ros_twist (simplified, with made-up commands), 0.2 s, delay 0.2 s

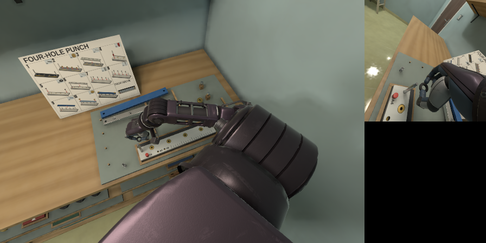R 387 -129 137, -2 3 -100, 78 63 0, 9, tips 14 24 91, 15 53 92, 5 37 54, -9 35 49, -18 34 44. Base. Head -48 60. Camera 94 -52 718, 33 -37 -87, -75 -67 0

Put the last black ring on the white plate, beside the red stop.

twist: {linear: {x: 0.000, y: 0.004, z: -0.016}, angular: {x: 0.01, y: 0.01, z: 0.02}}
gripper: {position: 0.000}
thumb: {thumb_x: 0.000, thumb_y: 0.000, thumb_z: 0.000}
index: {index_x: 0.000, index_y: 0.000, index_z: 0.000}
middle: {middle_x: 0.000, middle_y: 0.000, middle_z: 0.000}
ring: {ring_x: 0.000, ring_y: 0.000, ring_z: 0.000}
little: {little_x: 0.000, little_y: 0.000, little_z: 0.000}
cmd_vel: {linear: {x: 0.000, y: 0.000}, angular: {z: 0.00}}
head: {pan: 0.00, tilt: 0.00}
